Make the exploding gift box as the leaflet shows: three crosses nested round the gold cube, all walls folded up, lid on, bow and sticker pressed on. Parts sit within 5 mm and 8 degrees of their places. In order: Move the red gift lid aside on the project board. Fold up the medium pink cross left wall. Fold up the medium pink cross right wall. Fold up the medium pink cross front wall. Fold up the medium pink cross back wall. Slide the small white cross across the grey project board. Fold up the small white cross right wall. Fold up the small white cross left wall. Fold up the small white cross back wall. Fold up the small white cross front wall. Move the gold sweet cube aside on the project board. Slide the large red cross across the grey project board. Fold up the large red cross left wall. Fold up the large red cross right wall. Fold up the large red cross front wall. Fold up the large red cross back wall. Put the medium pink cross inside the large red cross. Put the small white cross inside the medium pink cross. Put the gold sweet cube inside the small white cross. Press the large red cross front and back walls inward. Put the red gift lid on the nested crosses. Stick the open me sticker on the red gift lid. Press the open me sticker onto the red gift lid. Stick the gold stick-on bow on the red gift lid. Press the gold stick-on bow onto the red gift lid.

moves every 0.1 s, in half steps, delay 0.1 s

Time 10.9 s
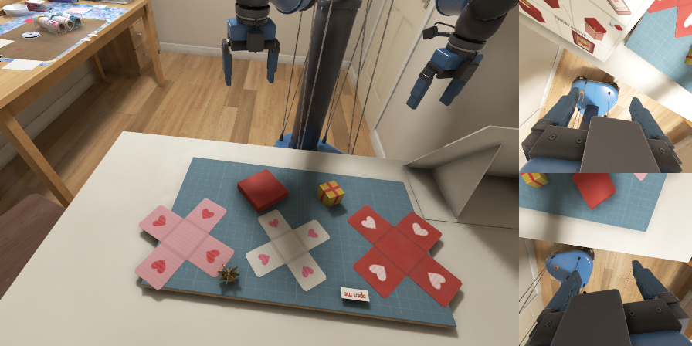C547 R501581401500600500403500474094e535546470 L616587399500600500403500474094e638536475

hold
B502498499
B506493495
B511486490
B516479485
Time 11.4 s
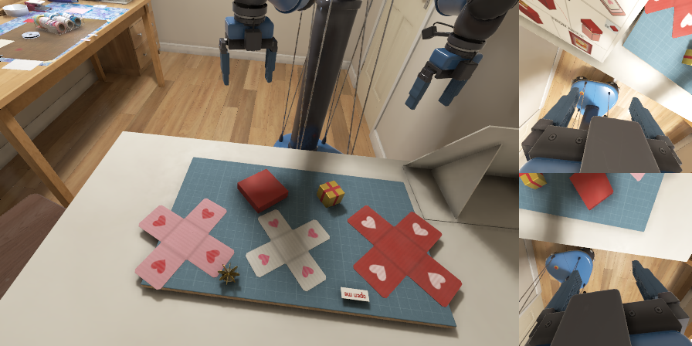C547 R499580401500600500403500475094e534546469 L614587397500600500403499475094e637536474

B521472481
B525467477
B528463474
B530460472
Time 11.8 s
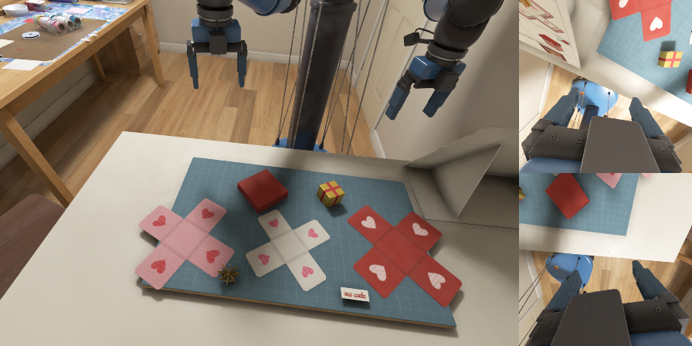C547 R480580394500600500402500482094e521546461 L595587383500600500402500481094e625536460

B531459471
B531458470
B531459471
B530461473
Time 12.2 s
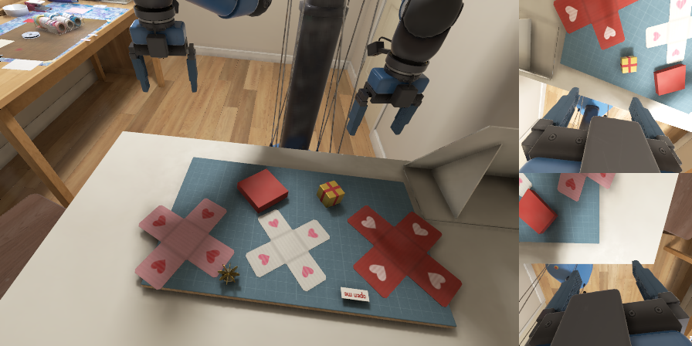C547 R454580387500600500400500491094e501546450 L567587366500600500400500490094e604536440

B528464474
B524468477
L503498503 B520474481
B516480486
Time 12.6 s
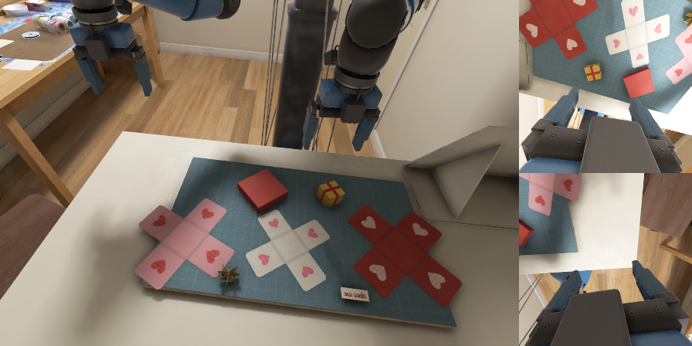C547 R431581382501600500400501498094e482546442 L542588353500600500400500498094e584535424

B511486491
R506494504 B505494495
hold
B500500500
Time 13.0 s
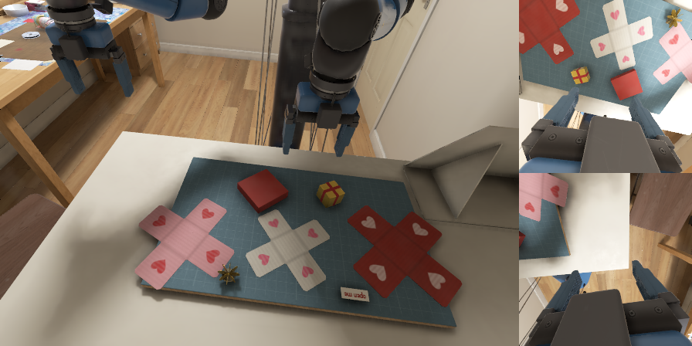C547 R423581382501600500400501501094e474546439 L534588349500600500400500500094e576535418

B501498500
B502497498
B503496497
B503496497
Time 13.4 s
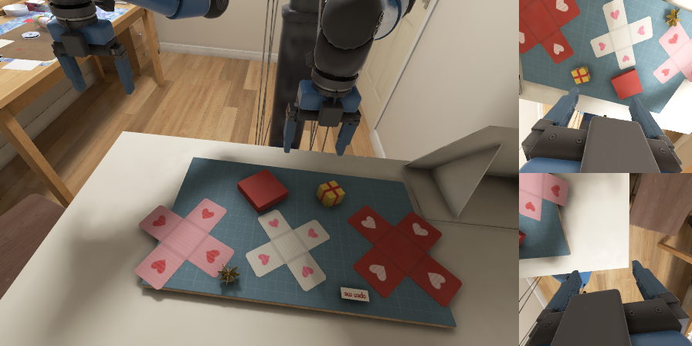C547 R423580382500600500400500501094e474546439 L534587349500600500400500501094e575536417

B504495497
B504495496
B505494496
B505494496
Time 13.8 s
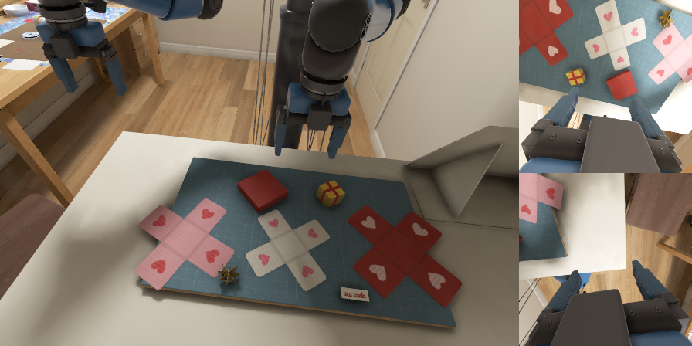C547 R419581382500600500400500502094e471546438 L529588347500600500400500502094e572536415

B506493495
B506493494
B506492495
B506492495
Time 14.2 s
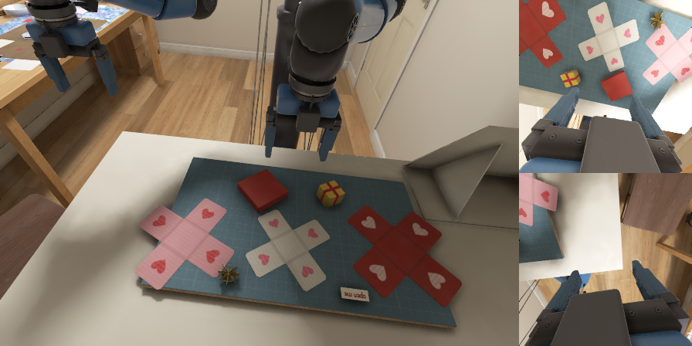C547 R415581381500600500400500504094e467546437 L524588345500600500400500503094e568536412

B506492494
B506492494
B506492494
B507492494
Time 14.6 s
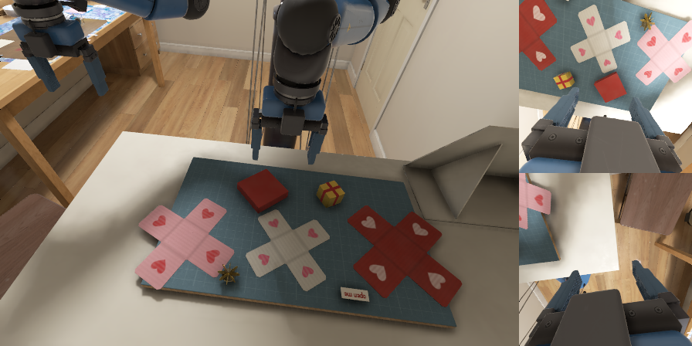C547 R409580381500600500400500505094e463546436 L518587343500600500400500505094e563536409

B507492494
B506492495
B506492495
B506492495
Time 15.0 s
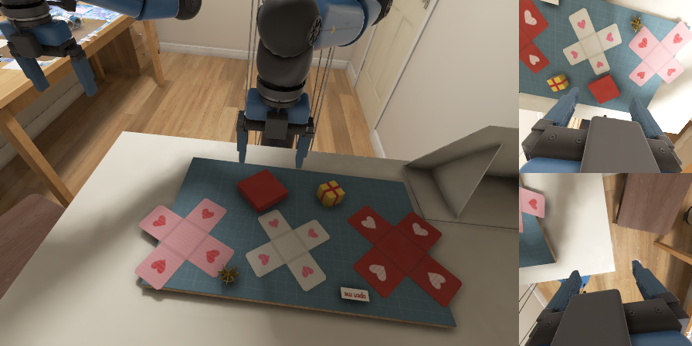C547 R404581380500600500400500507094e459546434 L512588341500600500400500507094e558536406

B505493495
B505494495
B505495496
B504495497
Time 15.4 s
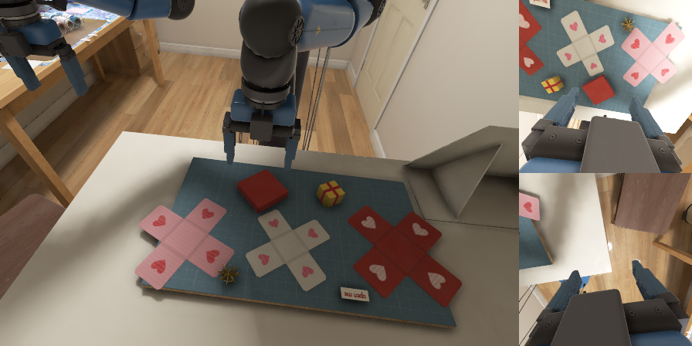C547 R399581380500600500400500509094e455546433 L507587339500600500400500508094e554536404

B503496497
B503496497
B502497498
B501498498
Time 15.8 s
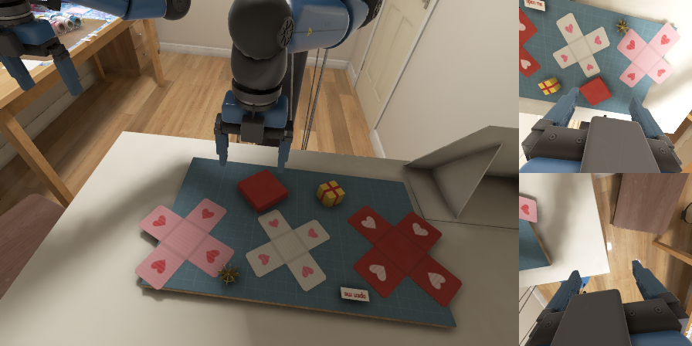C547 R397581380500600500400500509094e452546433 L504588338500600500400500509094e551536402

B501499499
hold
hold
B501499499
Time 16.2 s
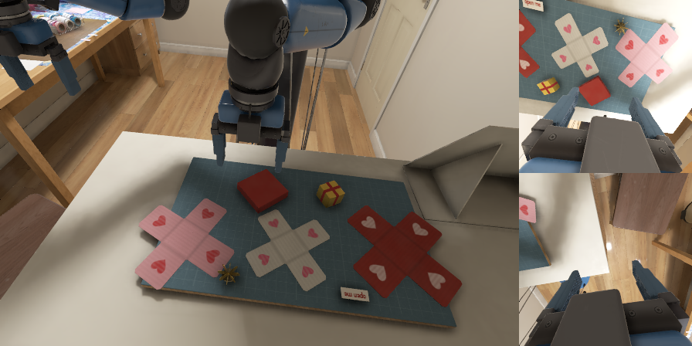C547 R396581380500600500400500510094e452546432 L503587338500600500400500509094e551536402

B502498498
B502497498
B502497498
B502497498
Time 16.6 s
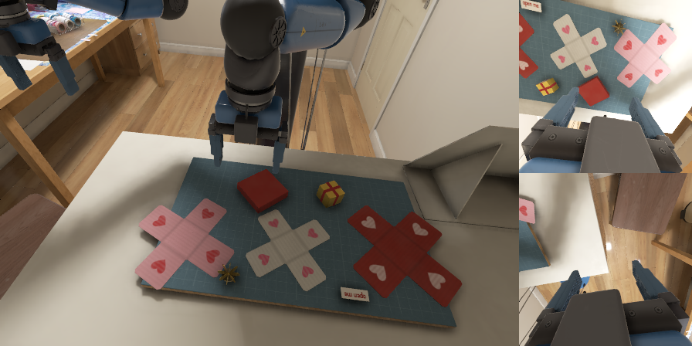C547 R395580380500600500401500510094e451546432 L502587337500600500400500510094e549536401

B503497498
B503496497
B503496497
B503496498
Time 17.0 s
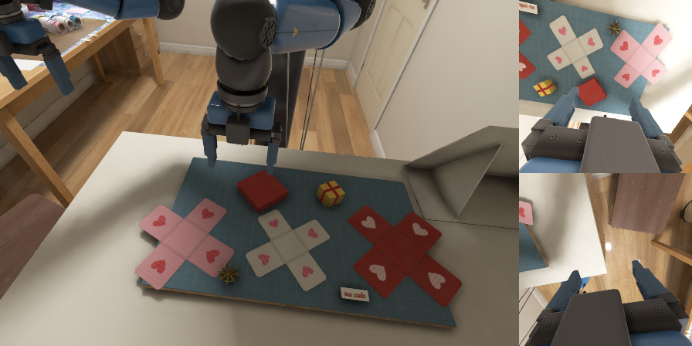C547 R392580380500600500401500511094e449546432 L499587336500600500401500511094e547536400

B503497498
B502497497
B502497498
hold
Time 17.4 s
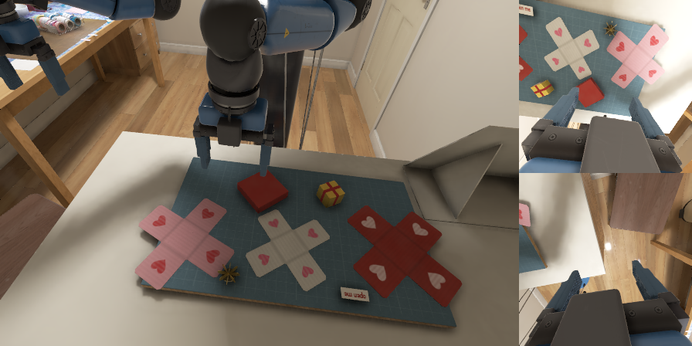C547 R390581380500600500401500512094e447546431 L496588335500600500401500512094e545536399

B501499499
hold
hold
hold
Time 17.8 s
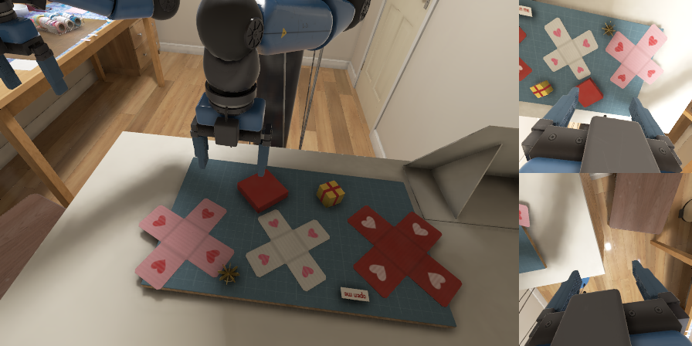C547 R389581380500600500401500512094e446546431 L495587335500600500401500512094e544536398

R500504500 L500504500
R500516500e500516500 L500516500e500516500
R501532502e500534500 L500530500e500534500
R500544500e501544502 L500544500e500544500
R499550498e501542502 L500552500e501542502
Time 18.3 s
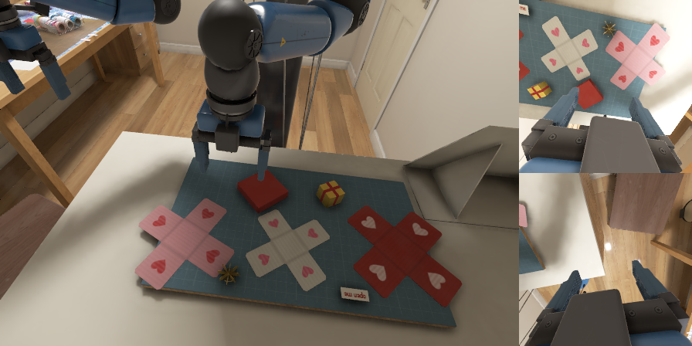C547 R390585380500600500401500512094e446550431 L496591335500600500401500512094e544539398

R500546500e501540502 L500546500e501540502
R501540502e501540502 L500540500e500540500
R501538502e500540500 L500538500e500540500
R500538500e500540500 L501538502e500540500
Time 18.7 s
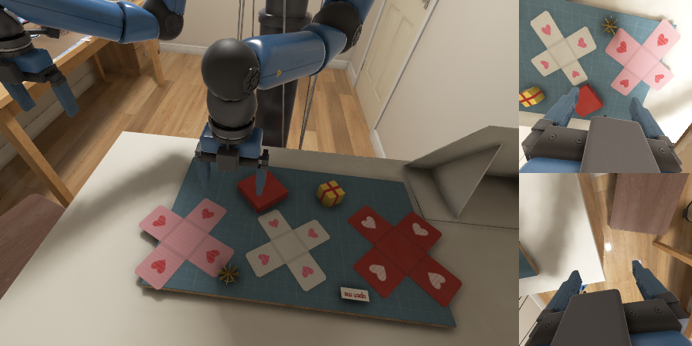C547 R389595380500600500401500512094e446559432 L495602335500600500401500512094e544548398

R500538500e500540500 L501538502e500540500
R500536500e499540498 L500536500e500540500
R500526500e496538497 L500526500e499540498
hold
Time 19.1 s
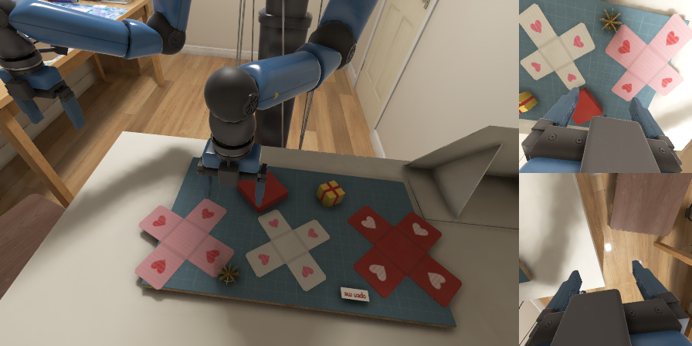C547 R389604380500600500401500512094e446568432 L495611335500600500401500512094e544557398

L500500500
hold
hold
hold
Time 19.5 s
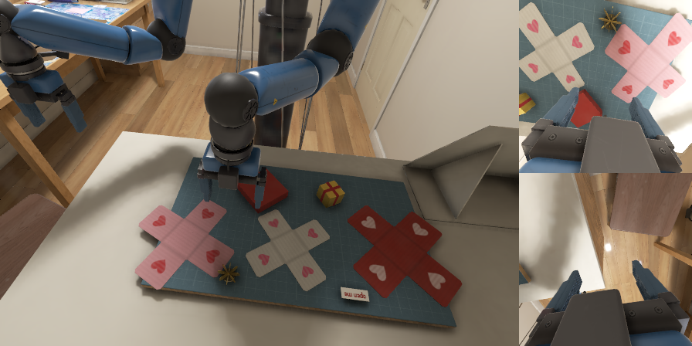C547 R389605380500600500401500512094e446570431 L495612335500600500401500512094e544560398

R541518491 L524514523499476503500
R583536484500498500500 L547526547497452506500
R597540486 L553528560497446506500
R593538490 L548526563498446508500
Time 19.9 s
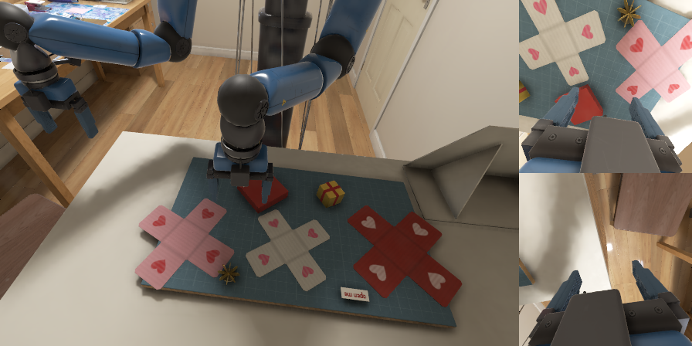C547 R398609378500600500401500511094e452572434 L500615340498600499400498494094e550565405

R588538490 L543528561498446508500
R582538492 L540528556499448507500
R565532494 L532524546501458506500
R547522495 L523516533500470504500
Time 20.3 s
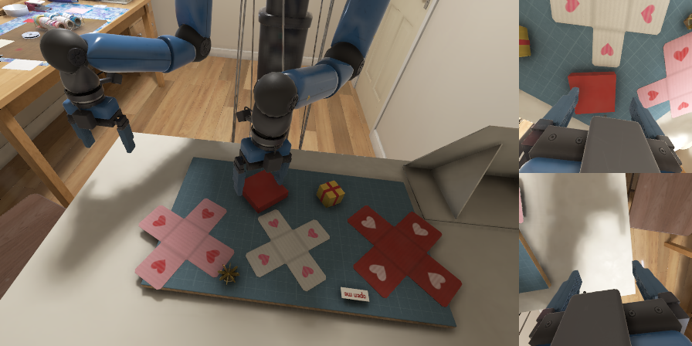C547 R418618376500600500401500511094e462575441 L510621354493600495412491454094e562573420

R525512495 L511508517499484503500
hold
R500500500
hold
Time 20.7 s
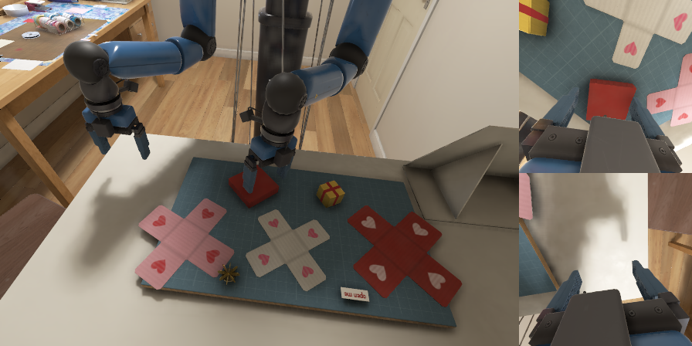C547 R424621376500600500401500511094e464575444 L513623358491599494419489442094e566574425

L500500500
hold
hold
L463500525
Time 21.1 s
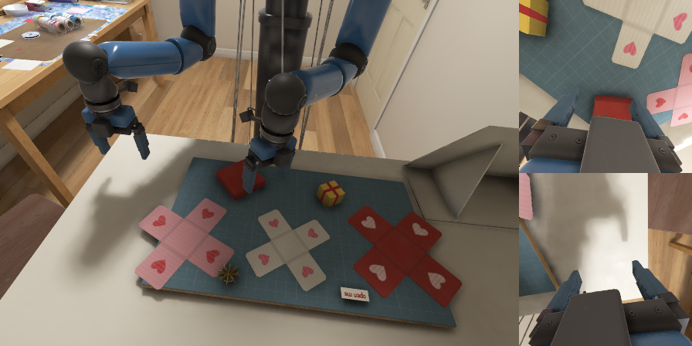C547 R424621376500600500401500511094e464575444 L513623358491599494419489442094e566574425

R501500497 L429500546
L433500544
L451500531
L475500516
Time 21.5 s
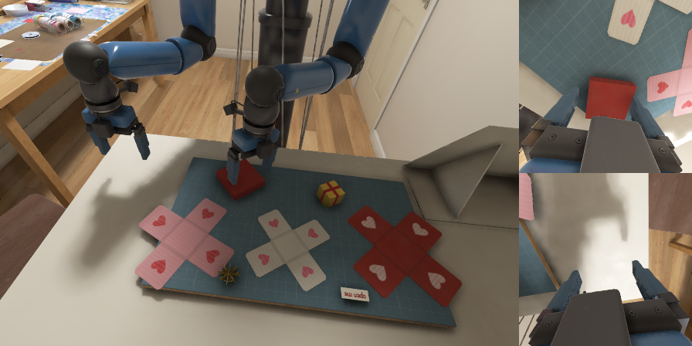C547 R424621375500600500401500511094e464575443 L502623365492599494419490442094e563574426

hold
hold
L500498500
L498502501
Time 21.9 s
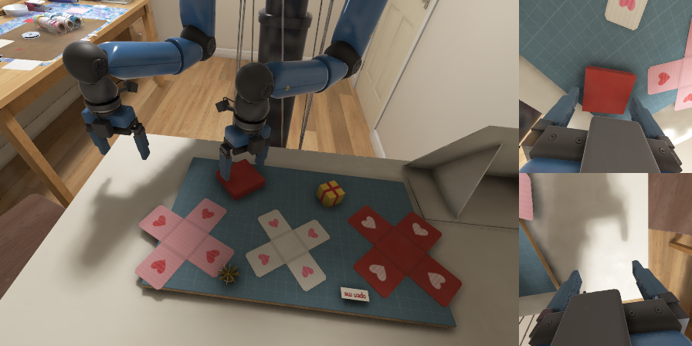C547 R424621375500600500401500511094e464575443 L499623367492599494419489442094e562574425

L497516499
L496528497
L495520496
L494506494502500499500
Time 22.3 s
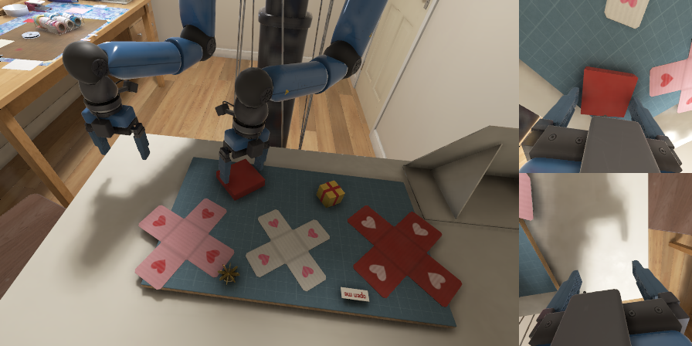C547 R424621375500600500401500511094e464575443 L498627367492599494419490442094e561573425

L495502496504500495500
L496504497507500492500
L497506499508500489500
L497506499506500490500
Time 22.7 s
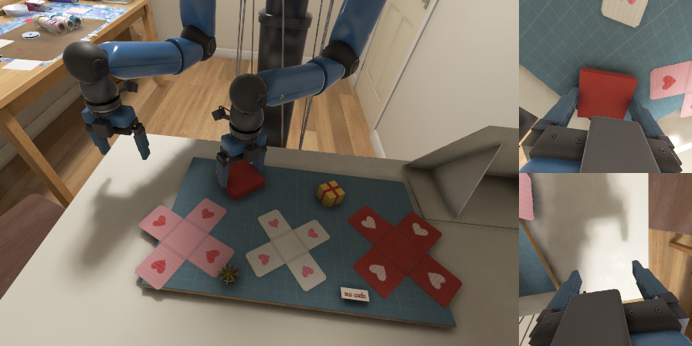C547 R424621375500600500401500511094e464575443 L497628366495600497419494442094e558573422

L499512498503500494500
L500516500
L501510502
hold
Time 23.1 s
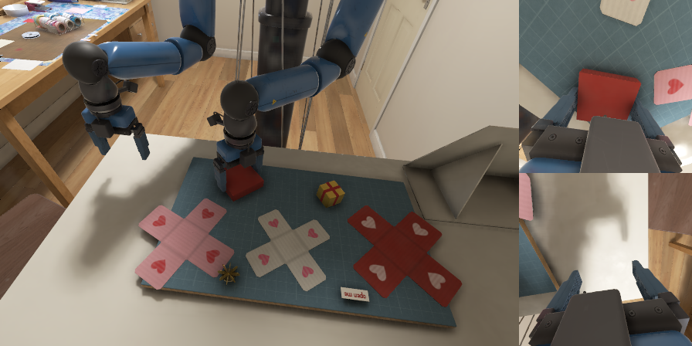C547 R424621375500600500401500511094e464575443 L497631366500600500419500442094e556571420

L500500500
L500500500500500500495
hold
R500500500
hold
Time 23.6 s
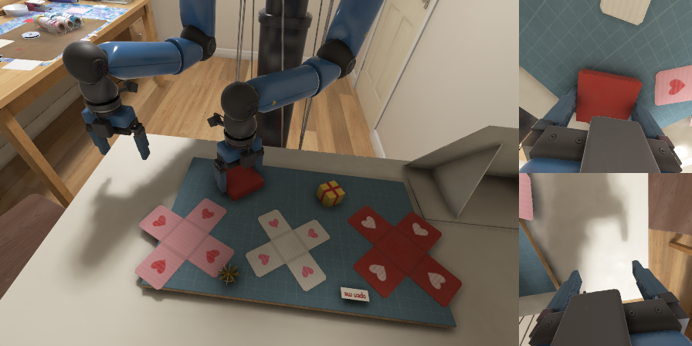C547 R424621375500600500401500511094e464575443 L497631366500600500419500442094e556572420

hold
hold
L500484500
L508470498500502500500
L550468495500512500500
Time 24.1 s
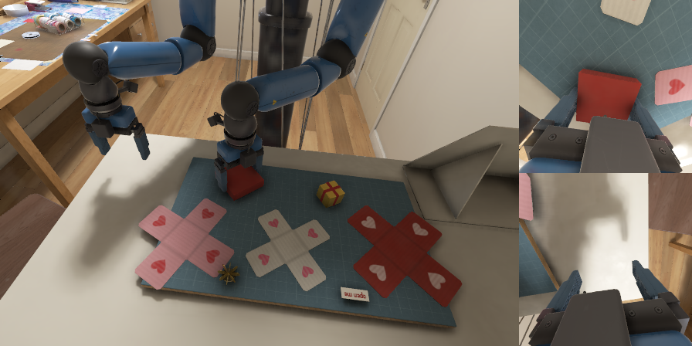C547 R424621375500600500401500511094e464575443 L497630366500600500419500442091e556572420

L596472493500524500500
L618472490500528500500
L620472489500528500500
L619472488502528499500
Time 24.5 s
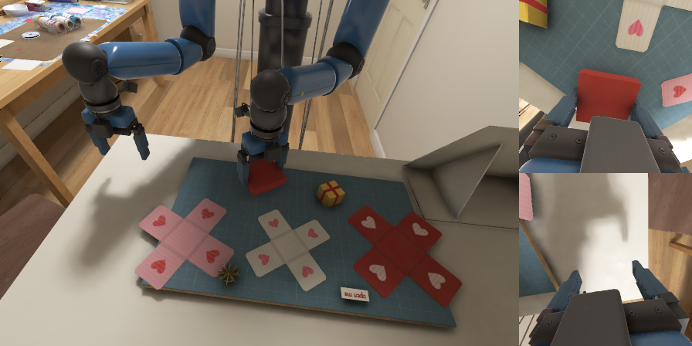C547 R424621375500600500401500511094e464575443 L514623364499600500411499454091e565574426

L618474486501528497500
L619480488499528498500
L620486489499528498500
L623492492501528497500
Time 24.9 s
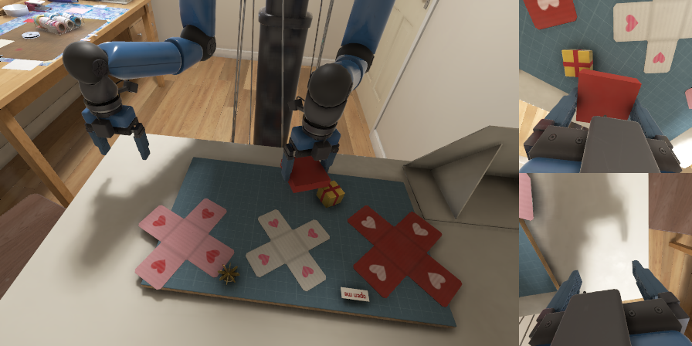C547 R424621375500600500401500511094e464575443 L540617361499600500403499474091e573575433

L622500495501526497500
L622512497499526498500
L620522498499524498500
L617534502501522497500
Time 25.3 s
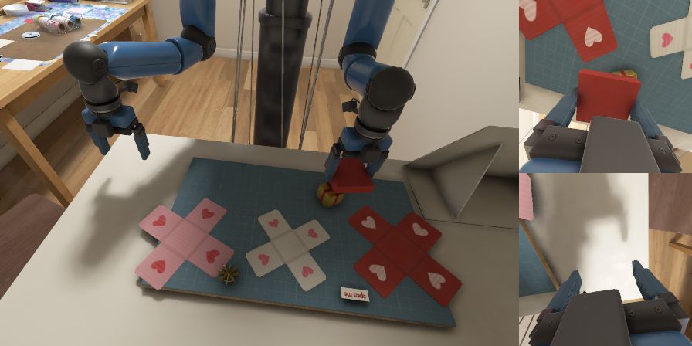C547 R424621375500600500401500511094e464575443 L567617360499600500400499495091e576576438

L612540505499520498500
L590536506499516498500
L563528507
L533516502
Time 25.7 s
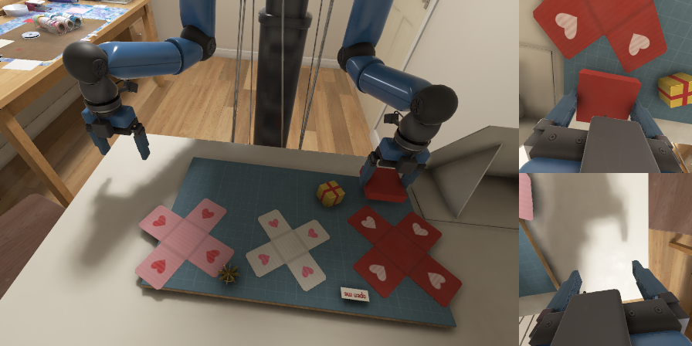C547 R424621375500600500401500511094e464575443 L590625361499600500400499509091e576576439

L512504500499502498500
hold
hold
L500512500
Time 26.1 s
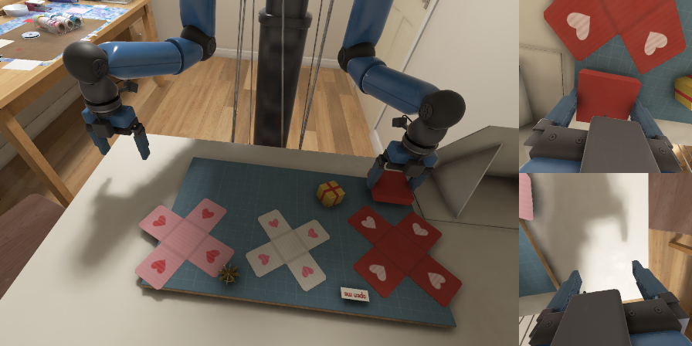C547 R424621375500600500401500511094e464575443 L595627361500600500401500511091e576576439

L501522502
L499520503
L500510500500500500503
L500504500
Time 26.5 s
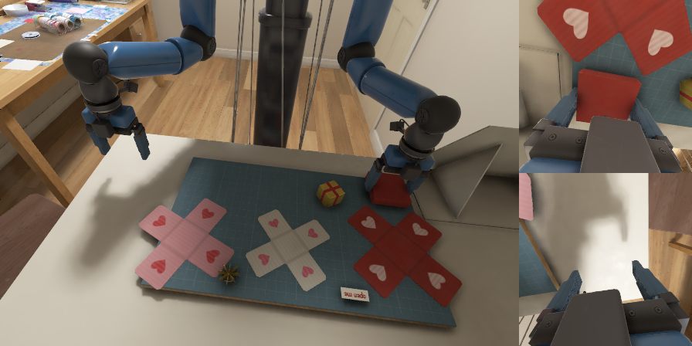C547 R424621375500600500401500511094e464575443 L595631362500600500401500511091e576576439

hold
hold
hold
hold
L500492500
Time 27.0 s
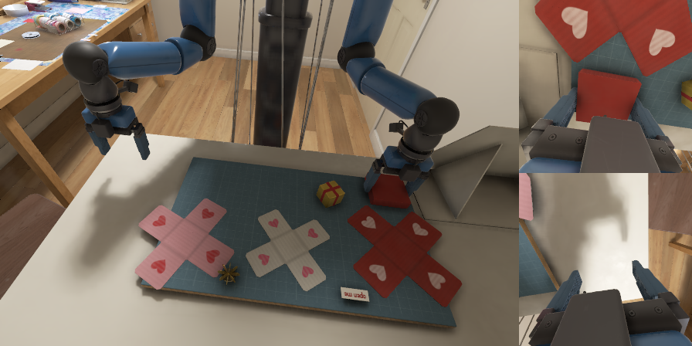C547 R424621375500600500401500511094e464575443 L595631362500600500401500511094e576576439

L500482500
L500470500
R506500494500494500487 L499462498
R530506463500472500500 L494472497
